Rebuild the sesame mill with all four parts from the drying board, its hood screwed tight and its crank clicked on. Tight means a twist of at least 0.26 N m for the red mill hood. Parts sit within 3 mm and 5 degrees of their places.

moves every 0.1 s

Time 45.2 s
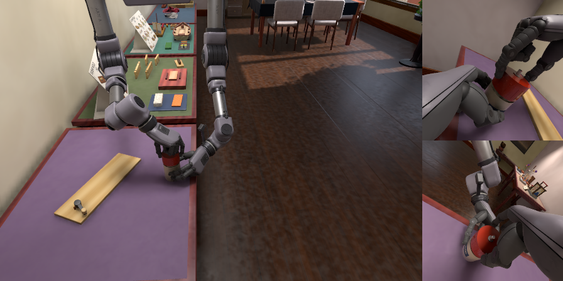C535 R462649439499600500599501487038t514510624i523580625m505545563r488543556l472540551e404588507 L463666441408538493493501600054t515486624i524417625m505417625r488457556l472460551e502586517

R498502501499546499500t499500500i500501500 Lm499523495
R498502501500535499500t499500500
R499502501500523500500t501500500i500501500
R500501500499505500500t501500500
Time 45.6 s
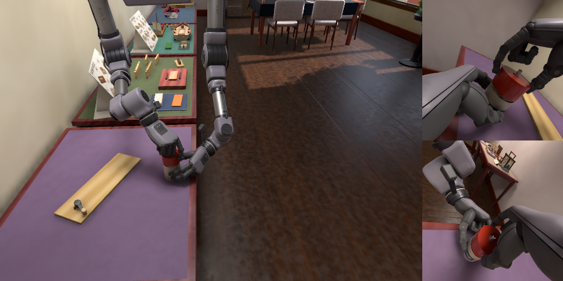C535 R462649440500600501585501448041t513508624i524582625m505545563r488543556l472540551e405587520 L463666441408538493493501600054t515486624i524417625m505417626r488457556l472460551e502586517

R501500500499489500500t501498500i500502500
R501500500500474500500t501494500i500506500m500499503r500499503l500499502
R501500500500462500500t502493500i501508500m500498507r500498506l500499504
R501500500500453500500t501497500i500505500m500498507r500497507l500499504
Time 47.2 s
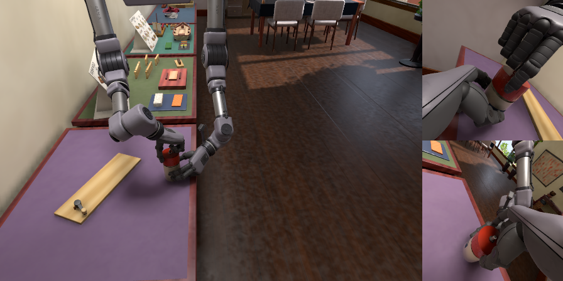C535 R463649440500600500580500560039t514507624i523580625m505543574r489540565l473538559e411584489 L463666441408538493493501600054t515486624i524417625m505417626r488457556l472460551e502586517

R499500498500553500500t503538493i497468491
R499500499500556500500t503535493m500500497r500500497
R499500499499554500500t504527496i498474494l500500499
R499500499499551500500t502509500i499491499m500500501r500500501l500500501
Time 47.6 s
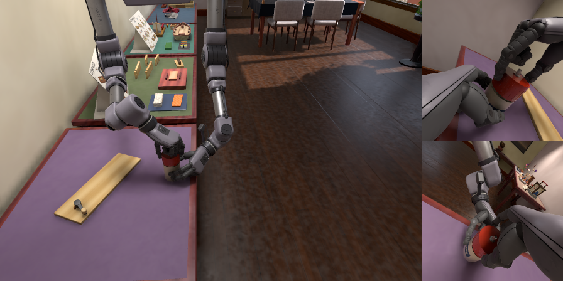C535 R462649440499600501599501486037t512510624i523580625m505543570r489540562l473538556e404588507 L463666441408537493493501600054t516486624i524417625m505417626r488457556l472460551e502586517

R498500500499545500500t501499500i500501500
R499500499499534500500t501499500
R500500500499522500500t501498500
R500500500499504500500i500501500
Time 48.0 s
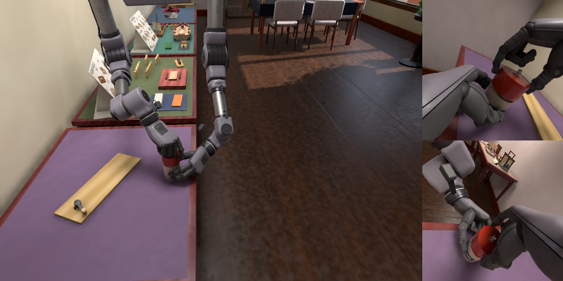C535 R462649440500600500585500447040t513507624i524582625m505543572r489540564l473538557e405587520 L463666441408538493493501600054t516486624i524417625m505417626r488457556l472460551e502586517

R500500500500488500500t501497500i500502500
R501500499500472500500t501495500i501507500m500500501r500500501
R501500500500462500500t501496500r500500502l500500501
R501500501500453500500t501499500m500500502l500500502
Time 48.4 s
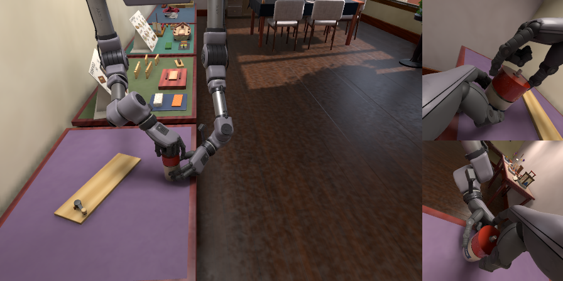C535 R462649440499600499599501485048t514502624i524588625m505543573r489540565l473538558e403588513 L463666441408538493493501600054t515486624i524417625m505417626r488457556l472460551e502586517

R502500501501447500500i500501500
R502500500501444500500r500500501
R501500501501444500500t500501500
R501499502501448500500
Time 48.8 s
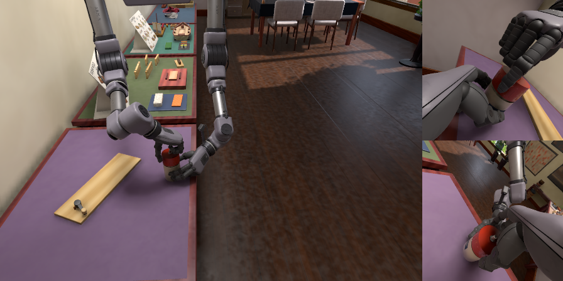C535 R463650440500600499581501559047t515503624i524589625m505543574r489540566l473538559e408586493 L463666441408538493493501600054t515486624i524417625m505417626r488457556l472460551e502586517

R501499502501456500500t501502500i500497500
R500499502501466500500t500505500i499494500
R499500501501477500500
R500500501500488501500t500505500i500494500
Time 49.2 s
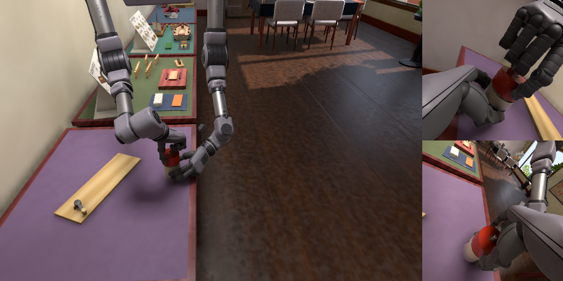C535 R463649441501600500548500588041t515507624i524583625m505543574r489540566l473538559e415582483 L463666441408538493493501600054t515486624i524417625m505417626r488457556l472460551e502586517

R501500500500495501500t500499500i500495500
Ri500495500
Rt500505500i500495500
R500500500500502500500t501520499i499482497m500500497r500500498l500500498
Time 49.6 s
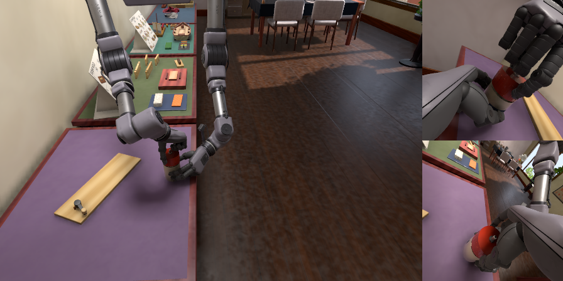C535 R463649441500600500546500589040t515507624i524580626m505543574r489540566l473538559e416581482 L463666441408538493493501600054t515486624i524417625m505417626r488457556l472460551e502586517

R500500500500508500500t502533496i498471493r500500497
R500500499500516500500t502535494i497467491m500500497l500500497
R500500499500528500500t504536493i497466490m500500497r500500497 Lt504454484i499524495m499523494
R500500499500538500500m500500497r500500497l500500498
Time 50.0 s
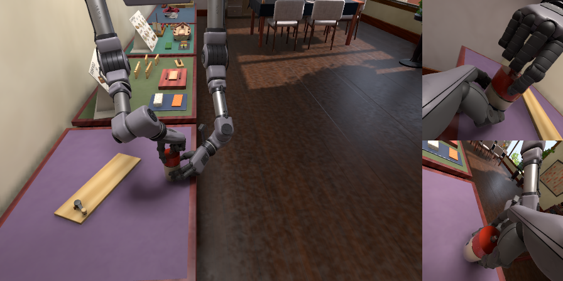C535 R463649441499600500570501571037t512510624i523579625m505543570r489540562l473538556e413583486 L463666441408538493493501600054t515486624i524417625m505417626r488457556l472460551e502586517

R499501499500547500500m500500497l500500498
R499501498499551499500t507535493m500500497r500500497l500500498
R499500498499553499500
R499500499500554500500t505526496i498474494m500500498l500500499
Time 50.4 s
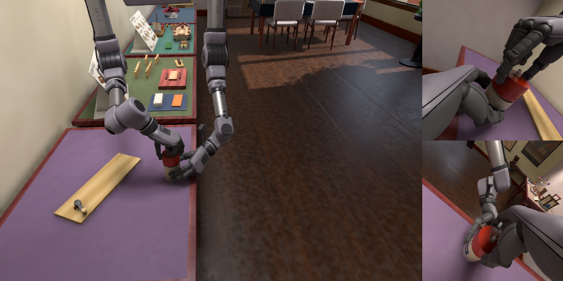C535 R462649440499600500600501506037t513510625i523579625m505543567r489540559l473538554e405587502 L463666441408537493493500600054t515486624i524417625m505417626r488457556l472460551e502586517

R499500499500551500500t501509500i499491499m500500501r500500501
R499500499499544500500t499500500i500501500l500500501
R499500499499533499500t499500500
R499500499499522499500t499500500i500501500r500500501
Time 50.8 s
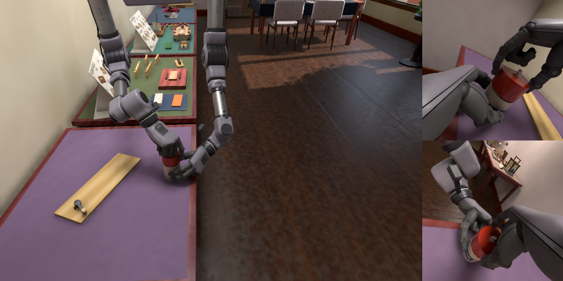C535 R462650440500600500589500454040t513507624i524581625m505543568r489540560l473538555e404588518 L463666441408538493493500600054t515486624i524417625m505417626r488457556l472460551e502586517

R500500500499505500500
R501500500500488501500t500498500i500502500
R501500500500473501500t501495500i501508500m500500502r500500502l500500501
R501500500500462500500t502495500i500507500m500500504r500500503l500500503
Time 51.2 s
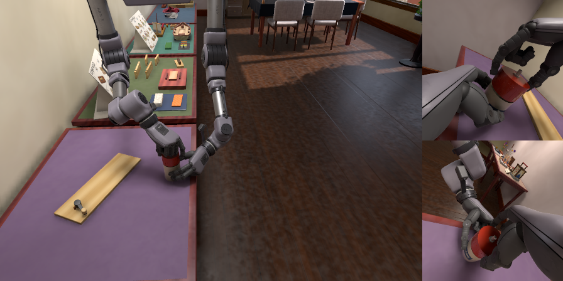C535 R462650440499600499596501471046t512504624i524586626m505543569r489540562l473538556e404588516 L463666441408538493493501600054t515486624i524417625m505417626r488457556l472460551e502586517

R501501501500453500500t502498500m500500505r500500504l500500503
R502500500501448500500t502501500m500500504r500500503l500500503
R502500501501446500500r500500502
R501499501501445500500
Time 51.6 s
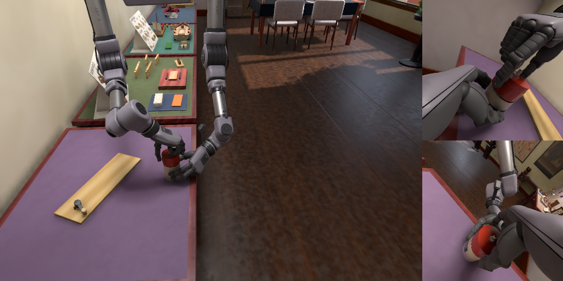C535 R463650440500600499591501543047t515504624i524589626m505543573r489540565l473538559e406587498 L463666441408538493493501600054t515486624i524417625m505417626r488457556l472460551e502586518

R501499502501449500500m500500501r500500501
R501499502501455500500i500498500
R500499502501466500500t500504500i499494500
R500500501501478500500
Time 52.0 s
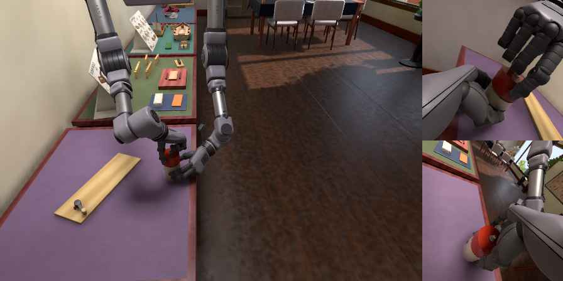C535 R463649441501600499553500585044t515505624i524585626m505543574r489540566l473538559e414582484 L463666441408538493493501600054t515486624i524417625m505417626r488457556l472460551e502586518

R500500501501496501500t500504500i499495500
R500500500500512501500t500503500i499495500
R499501500500527500500t500499500i499495500
R499501499500538500500i500499500
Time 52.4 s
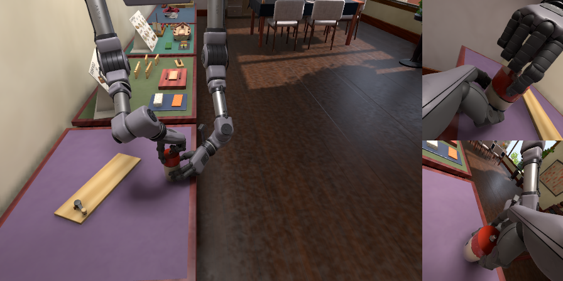C535 R463650441500600500570500571041t514506624i524581626m505543574r489540566l473538559e413583486 L463666441408538493493501600054t515486624i524417625m505417626r488457556l472460551e502586517

R499500499500546500500t501512500i499488499m500500499r500500499l500500499
R499500499500552500500t502526497i498476495m500500497r500500497l500500497
R499500499500554500500t503536494i497466491
R498500498499554500500t502526497i498475495l500500499
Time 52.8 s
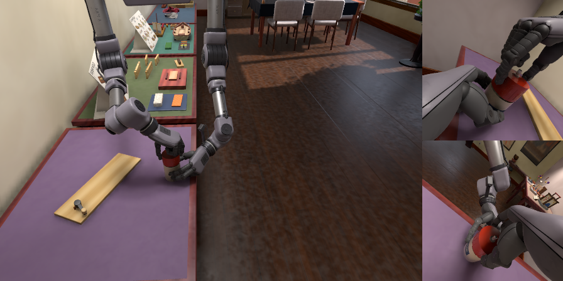C535 R462650440499600501600501504037t513509624i523580626m505543571r489540563l473538556e405587502 L463666441408538493493500600054t515486624i524417625m505417626r488457556l472460551e502586517

R498500499499550500500t501508500i499492499m500500501r500500501l500500501
R499500499499543499500t501498500i500501500m500500502r500500502l500500502
R499500499499533499500i500501500
R500500499499522500500t501498500i500501500
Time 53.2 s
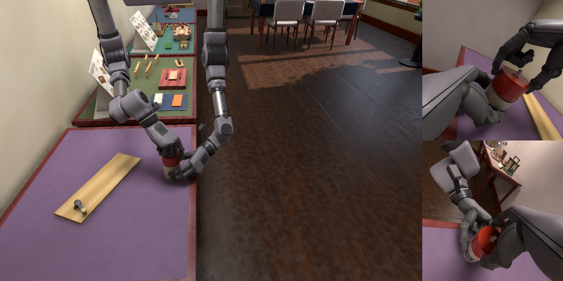C535 R462650440500600500587500450041t513506624i524582626m505543573r489540565l473538558e404588518 L463666441408538493493500600054t515486624i524417625m505417626r488457556l472460551e502586517

R500500500500504501500t501499500i500501500
R501500500500488500500t501497500i500503500
R501500500500473500500t500497500i500503500
R501501500500462500500t500498500i500504500
